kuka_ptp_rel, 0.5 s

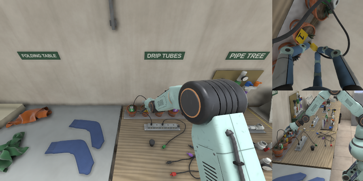R joints -10 33 102 0 -14 -2, 675 119 987, 77 14 -62, 61 12 79, 19, tips 0 -33 147, 6 4 146, -9 5 146. Torso joints 282. Base. Camera 60 210 1550, 82 0 -57, 0 -100 0

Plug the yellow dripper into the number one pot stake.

PTP_REL {A1 -0.64, A2 -2.04, A3 1.26, A4 2.39, A5 0.59, A6 -2.01}
GRIP(2.1)
SET_index({index_x 12.0, index_y -0.3, index_z 6.3})
